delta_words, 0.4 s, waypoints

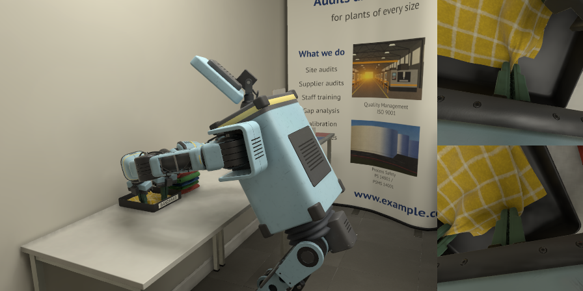R -292 597 1771, -12 99 8, 78 4 63, 2. L -374 595 1695, 9 97 24, 86 4 -50, 4. Base. Camera 616, -1 19 98, 100 4 0

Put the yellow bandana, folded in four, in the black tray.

R left 3 up 8 ccw 1 open 1 L left 1 up 7 open 1
